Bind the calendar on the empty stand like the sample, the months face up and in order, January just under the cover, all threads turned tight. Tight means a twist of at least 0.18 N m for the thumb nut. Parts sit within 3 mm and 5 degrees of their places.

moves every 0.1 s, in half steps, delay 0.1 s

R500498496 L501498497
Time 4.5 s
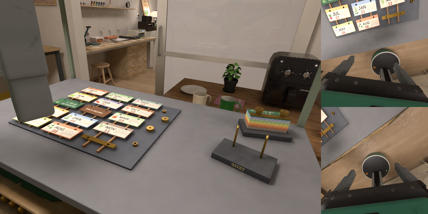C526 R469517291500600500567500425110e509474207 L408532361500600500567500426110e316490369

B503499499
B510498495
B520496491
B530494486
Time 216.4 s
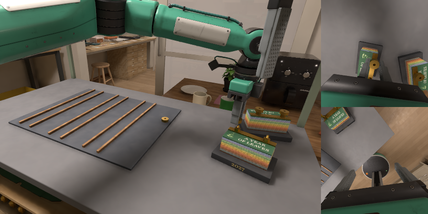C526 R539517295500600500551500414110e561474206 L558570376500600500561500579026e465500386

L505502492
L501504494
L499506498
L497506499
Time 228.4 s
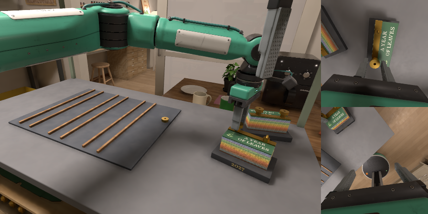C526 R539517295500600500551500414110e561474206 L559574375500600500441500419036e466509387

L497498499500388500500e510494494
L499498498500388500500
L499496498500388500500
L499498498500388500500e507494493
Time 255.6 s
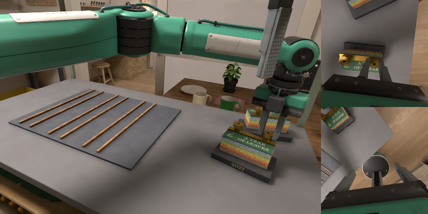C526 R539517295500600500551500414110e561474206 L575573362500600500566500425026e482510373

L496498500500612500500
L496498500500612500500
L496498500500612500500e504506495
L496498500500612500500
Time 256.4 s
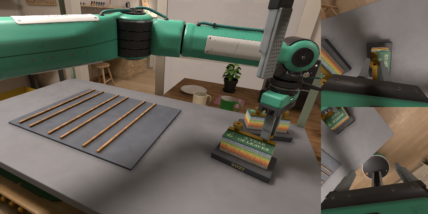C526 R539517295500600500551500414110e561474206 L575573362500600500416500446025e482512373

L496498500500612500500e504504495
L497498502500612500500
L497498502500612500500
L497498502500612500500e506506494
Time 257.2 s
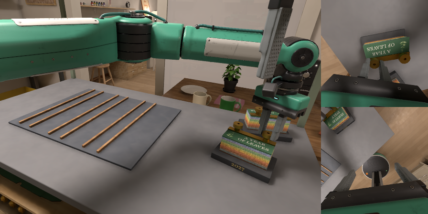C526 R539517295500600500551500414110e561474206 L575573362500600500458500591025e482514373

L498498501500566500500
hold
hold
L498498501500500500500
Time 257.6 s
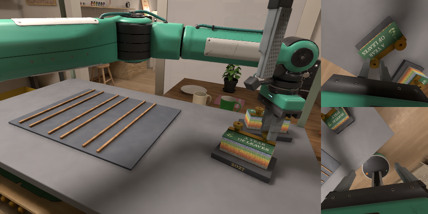C526 R539517295500600500551500414110e561474206 L575573362500600500496500600025e482514373

hold
hold
L497498499500498500511
hold
hold
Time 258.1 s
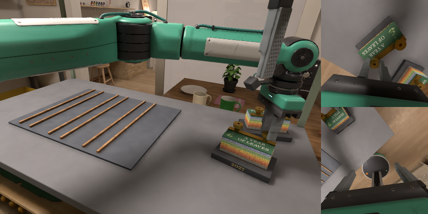C526 R539517295500600500551500414110e561474206 L575573362500600500497500600031e482514373

L497498499
L497498499500492500500
L497498499500452500500
L497498499500410500500e507498493
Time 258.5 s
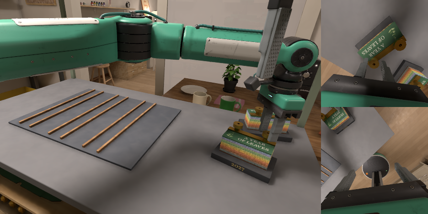C526 R539517295500600500551500414110e561474206 L575573362500600500494500600036e482514373

L497498499500392500500
L498498497500388500500
L496500498500388500500e506498494
L497498499500388500500
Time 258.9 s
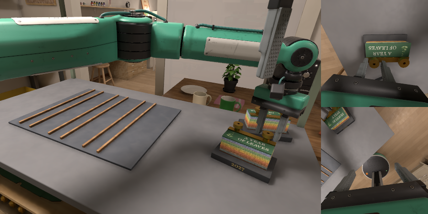C526 R539517295500600500551500414110e561474206 L575573362500600500435500576036e482514373

L497496499500388500500
L497496499500388500500e506498494
L497498499501388502500
L499498498500388500500
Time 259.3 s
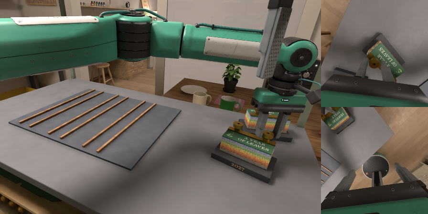C526 R539517295500600500551500414110e561474206 L575574362500600500401500490036e481512374

L499500498500388500500e503500493
L497498499500386500500
L497496499501386502500
L497496499500388500500e507498493
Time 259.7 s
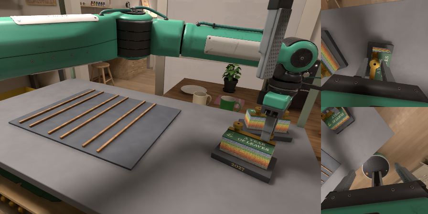C526 R539517295500600500551500414110e561474206 L575574362500600500443500418036e482512373

L497498499500388500500
L497498499500388500500e507498493
L497500499500388500500
L497498499500388500500e507498493
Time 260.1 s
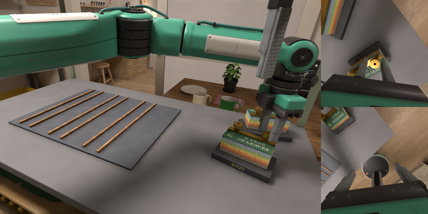C526 R539517295500600500551500414110e561473206 L575574362500600500525500403036e482511373

L496500498500388500500
L497496499500388500500e503494493
L497496499500388500500
L497496499500396500479
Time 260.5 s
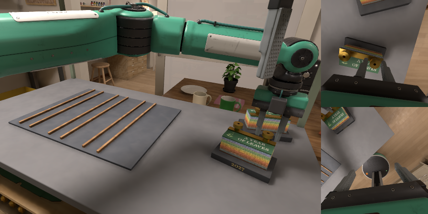C526 R539517295500600500551500414110e561474206 L575574362500600500589500455036e482509373

L499498498500434500500
hold
L497498499
L497498499500508500500
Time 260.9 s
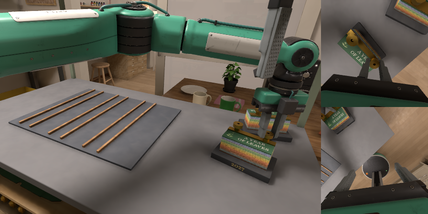C526 R539517295500600500551500414110e561474206 L575573362500600500600500504026e482509373

L497498499500548500500e501502494
L497498499500590500500
L497498499500608500500
L497498499499612498500e505510497
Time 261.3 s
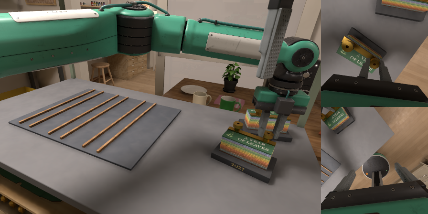C526 R539517295500600500551500414110e561474206 L575573362500600500595500469026e482509373

L497498499499612498500
L496498500499612498500e503506498
L496498500500612500500
L496498500500614500500
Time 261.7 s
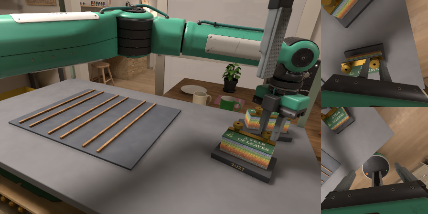C526 R539517295500600500551500414110e561474206 L575574362500600500539500408026e482510373

L496498500500612500500e504506495
L496498500500612500500
L496498500500612500500
L496498500500612500500e504508495
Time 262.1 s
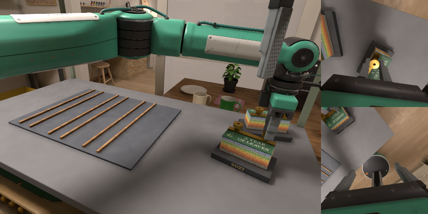C526 R539517295500600500551500414110e561473206 L575574362500600500456500410025e482511373

L496498500500612500500
L497498502500612500500e507504493
L497498502500612500500
L497498502500614500500
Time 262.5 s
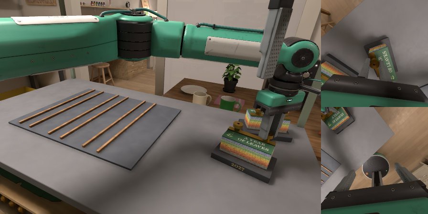C526 R539517295500600500551500414110e561474206 L575574362500600500403500474026e482512373

L497498502500612500500e504506495
L497498502500612500500
L497498502500612500500e506502494
L497498502500612500500
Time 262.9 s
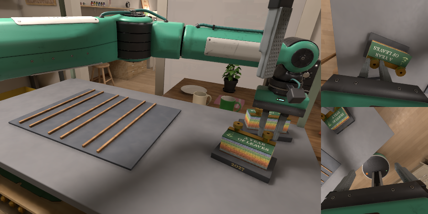C526 R539517295500600500551500414110e561474206 L575574362500600500418500557025e482513373

L498498501500612500500
L498498501500604500500e501504494
L498498501500564500500
L498498501500524500500
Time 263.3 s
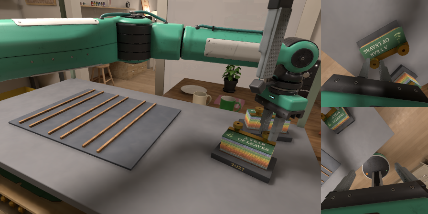C526 R539517295500600500551500414110e561474206 L575574362500600500486500599025e482514373

hold
hold
L498498501500498500511
hold
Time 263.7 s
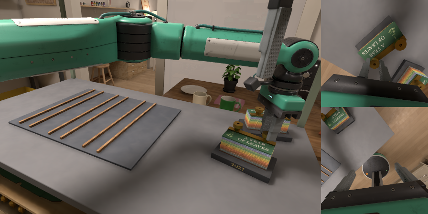C526 R539517295500600500551500414110e561474206 L575574362500600500497500600025e482514373

hold
hold
L496498498500492500500
L496498498500452500500
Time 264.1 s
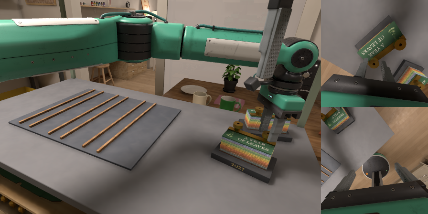C526 R539517295500600500551500414110e561474206 L575574362500600500497500600036e482514373

L497498499500410500500e506502494
L497498499500392500500
L497498499500388500500e501498494
L497500499500386500500
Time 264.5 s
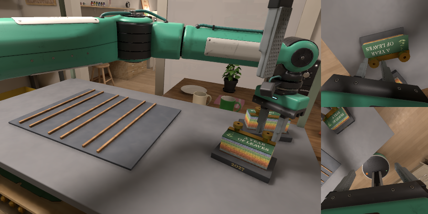C526 R539517295500600500551500414110e561473206 L575574362500600500444500583036e482514373

L499496498502386499500
L498496497500388500500e507496493
L496498498500388500500
L497498499500388500500
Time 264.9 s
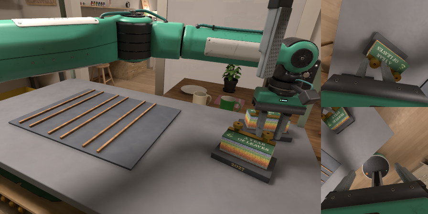C526 R539517295500600500551500414110e561474206 L575574362500600500401500511036e482513373

L497500499500388500500e507500493
L498498501500388500500
L497496499500388500500
L497498499500388500500e507500493
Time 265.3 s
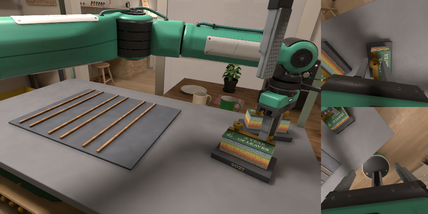C526 R539517295500600500551500414110e561474206 L575574362500600500427500432036e482512373

L497498499500388500500
L497496499500388500500e507498493
L497498499500388500500
L499498498500388500500e505498492
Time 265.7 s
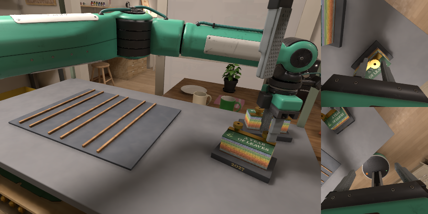C526 R539517295500600500551500414110e561474206 L575574362500600500503500400036e482511373

L496500498500388500500
L497498499500388500500e507500493
L497496499500388500500
L497496499500388500500e509496492
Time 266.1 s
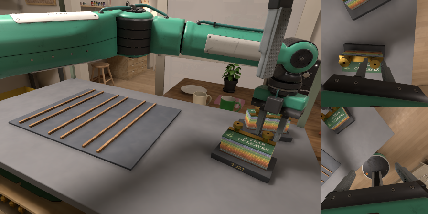C526 R539517295500600500551500414110e561474206 L575574362500600500578500437036e482510373

L497498499500396500479
L499498498500434500500
hold
hold
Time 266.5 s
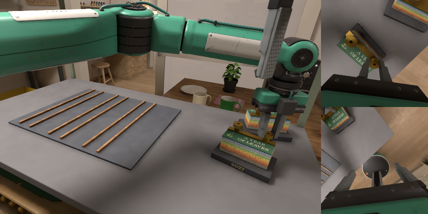C526 R539517295500600500551500414110e561473206 L575574362500600500600500502026e482509373

L496498498500508500500
L496498498500544500500
L496498498500584500500e506506494
L496498498500602500500
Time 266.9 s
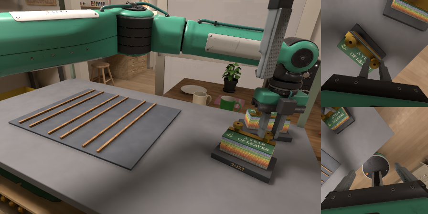C526 R539517295500600500551500414110e561473206 L575574362500600500599500490025e482510373

L496498498500606500500e504508495
L496498498500606500500
L494498499500606500500e502506496
L494498499500606500500
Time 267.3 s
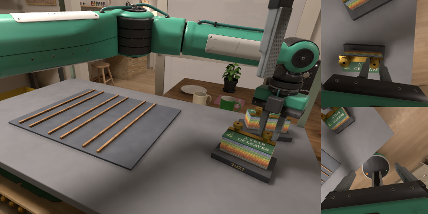C526 R539517295500600500551500414110e561473206 L575574362500600501563500422025e482510373

L496498500500604500500
L496498500498606501500e507508493
L496498500498606501500
L496498500500604500500
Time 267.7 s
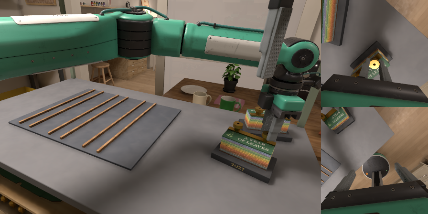C526 R539517295500600500551500414110e561474205 L575574362500600500488500401026e482511373

L496498500500604500500e504504495
L496498500500606500500
L497500502500606500500
L497500502500604500500e504510495
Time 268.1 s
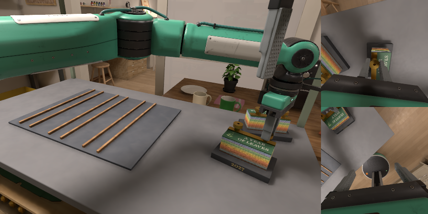C526 R539517295500600500551500414110e561474206 L575574362500600500420500439025e482512373

L497500502500604500500
L497500502500604500500e504504495
L497500502500600500500
L497500502500584500500
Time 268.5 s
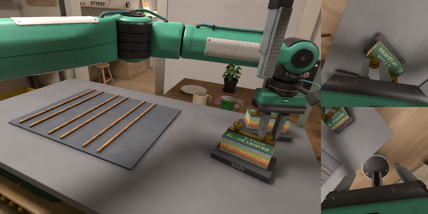C526 R539517295500600500551500414110e561474206 L575574362500600500401500515025e482513373

L497498502500566500500
L497498502500556500500e504502495
L497498502500550500500
L498498501500532500500
